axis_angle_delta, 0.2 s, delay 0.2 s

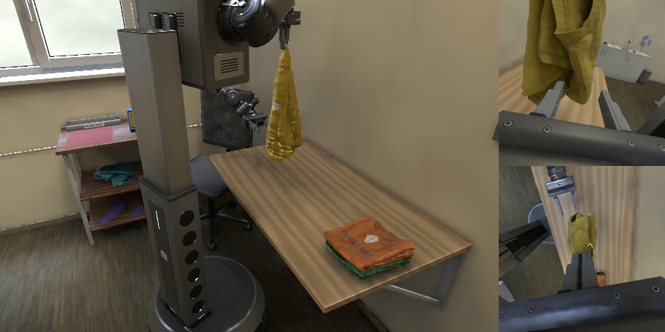R 414 -81 583, 0 0 -100, 95 -31 0, 4. L 388 -9 229, -31 -94 -14, -95 31 0, 56. Base. Camera -594 -906 723, 62 64 -45, 71 -71 -1

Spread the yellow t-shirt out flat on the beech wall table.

right position: 0.0 0.0 0.0; gripper: 0.6
left position: -1.6 -3.9 -0.6; rotation: 0.48 -0.52 0.70 0.1
base: 0.0 0.0 0.0
